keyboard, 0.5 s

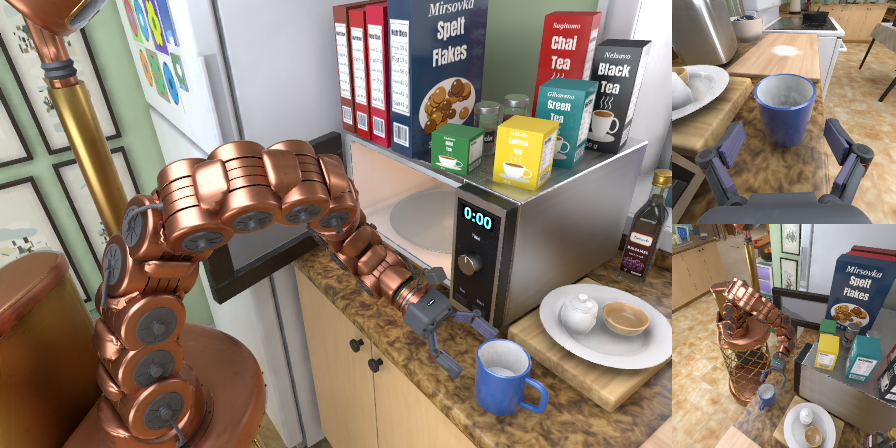R 183 590 526, 66 30 -69, -72 -2 -69, 96. Camera 657, -5 52 86, 100 9 0

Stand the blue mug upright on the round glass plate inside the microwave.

> a1 f3 s2 e1 l1
